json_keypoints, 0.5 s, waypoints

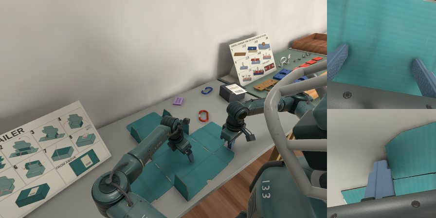R 352 -197 16, 0 -3 -100, -2 100 -3, 0. L 469 -9 17, 0 -28 -96, -100 0 0, 100. Base. Camera 81 313 633, 69 -43 -59, -59 -80 -10
{"right": {"points": [351.8, -192.8, 136.0, 352.4, -206.9, 16.4, 352.0, -186.9, 15.8]}, "left": {"points": [468.6, 24.4, 132.4, 408.7, -9.0, 17.1, 528.9, -8.5, 17.1]}, "base": [0.0, 0.0, 0.000]}

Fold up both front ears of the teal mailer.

{"right": {"points": [352.5, -190.4, 132.0, 351.9, -204.8, 12.4, 351.6, -183.3, 11.8]}, "left": {"points": [468.6, 24.1, 116.5, 408.6, -9.4, 1.2, 528.9, -8.2, 1.0]}, "base": [-0.4, 0.0, 0.000]}
